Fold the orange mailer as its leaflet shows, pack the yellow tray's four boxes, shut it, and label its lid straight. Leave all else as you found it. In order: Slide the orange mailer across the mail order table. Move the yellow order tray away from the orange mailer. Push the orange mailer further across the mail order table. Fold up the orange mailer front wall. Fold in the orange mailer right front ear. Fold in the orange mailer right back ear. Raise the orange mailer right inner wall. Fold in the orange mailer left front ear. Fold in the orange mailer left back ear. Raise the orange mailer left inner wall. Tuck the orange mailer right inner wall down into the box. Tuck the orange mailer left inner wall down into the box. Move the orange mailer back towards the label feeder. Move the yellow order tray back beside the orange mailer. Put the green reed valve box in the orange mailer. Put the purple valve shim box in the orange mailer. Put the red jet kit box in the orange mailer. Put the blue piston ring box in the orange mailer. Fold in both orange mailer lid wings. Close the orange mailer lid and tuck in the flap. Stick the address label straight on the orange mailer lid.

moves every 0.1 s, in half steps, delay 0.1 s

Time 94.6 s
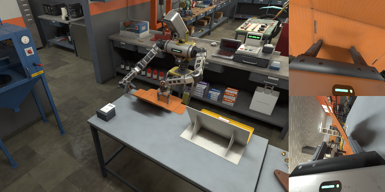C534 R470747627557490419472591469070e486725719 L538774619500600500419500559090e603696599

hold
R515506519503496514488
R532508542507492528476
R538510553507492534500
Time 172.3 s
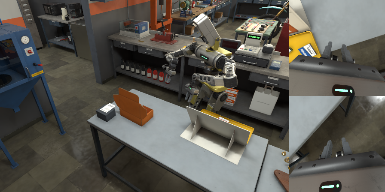C534 R549743657472595487456500590031e561710737 L588743578472595486456500590031e642669532

L499500501 B503500574
B503500571
B503500566
B503500561
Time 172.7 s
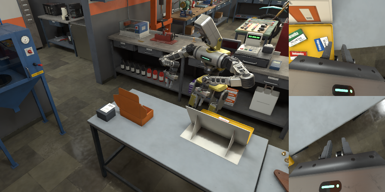C534 R551743633476595481437500578031e544710713 L606743565476595480437500578031e670669532

B503500557
R499500501 B502500552
B502500546
B502500539
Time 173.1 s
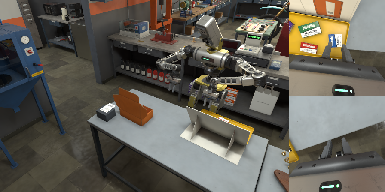C534 R555743618479595477426500567031e535710693 L620743559479595477426500567031e691669537

L499500501 B502500533
B501500526
B500500519
B500500512
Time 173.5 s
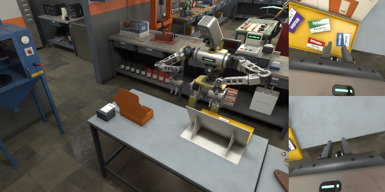C534 R559743608481595475419500559031e532709680 L630743556482595475419500559031e702669541

R500500503 L497500500500502500500
R499500501
hold
hold
